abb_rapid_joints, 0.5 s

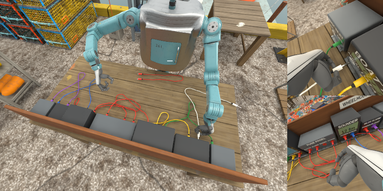R joints 19 70 -15 114 82 -60 81, 454 -285 983, -1 83 -56, 74 -38 -56, 15, tips 17 26 106, 17 68 107, 7 44 74. L joints 39 19 -8 79 16 -96 105, 580 315 858, 31 -52 -80, 3 -83 56, 2, tips 18 -34 106, 18 -57 108, 6 -46 62. Torso joints 327. Base. Camera 863 68 1672, -49 -16 -86, -27 96 -3
T_ROB_R: MoveAbsJ [18.6,69.6,-15.4,114.3,82.5,-59.8,81.0], vmax, fine, tool0;
T_ROB_R: g_MoveTo 14.6;
T_ROB_R: Set_thumb [17.0,26.2,106.5];
T_ROB_R: Set_index [17.4,67.9,107.4];
T_ROB_R: Set_middle [6.6,43.7,74.0];
T_ROB_L: MoveAbsJ [38.8,19.2,-8.3,79.1,16.1,-96.5,104.9], vmax, fine, tool0;
T_ROB_L: g_MoveTo 1.9;
T_ROB_L: Set_thumb [17.9,-34.4,105.8];
T_ROB_L: Set_index [18.5,-56.9,107.7];
T_ROB_L: Set_middle [6.2,-45.8,62.0];
Set_torso [327.4];
Set_base [0.0,0.0,0.0];

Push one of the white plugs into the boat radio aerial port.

T_ROB_R: MoveAbsJ [19.1,69.2,-15.7,113.9,82.4,-60.1,80.9], vmax, fine, tool0;
T_ROB_R: Set_thumb [17.1,26.3,106.5];
T_ROB_R: Set_index [17.1,68.6,107.7];
T_ROB_R: Set_middle [6.6,43.7,74.1];
T_ROB_L: MoveAbsJ [42.7,18.3,-9.0,72.5,15.9,-94.3,103.4], vmax, fine, tool0;
T_ROB_L: g_MoveTo 0.1;
T_ROB_L: Set_thumb [20.0,-47.6,99.0];
T_ROB_L: Set_index [21.4,-43.1,98.7];
T_ROB_L: Set_middle [6.3,-45.3,62.6];
